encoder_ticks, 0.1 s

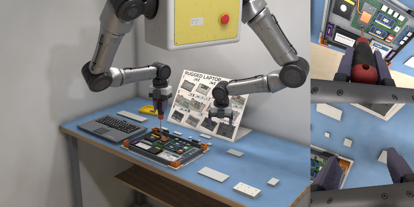R joints -33 29 -20 114 2 -69 71, 171 -283 119, 14 -11 -98, -62 -79 0, 82. L joints 36 11 -86 94 37 -87 27, 318 -47 198, 0 0 -100, -83 -56 0, 31. Torso joints 654. Base. Camera -1137 776 829, 82 -45 -34, -48 -88 -1
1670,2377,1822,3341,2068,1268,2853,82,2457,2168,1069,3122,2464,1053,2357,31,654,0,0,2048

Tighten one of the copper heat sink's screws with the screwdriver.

1670,2377,1822,3341,2067,1267,2853,82,2391,2160,1152,3123,2406,1010,2638,22,654,0,0,2048
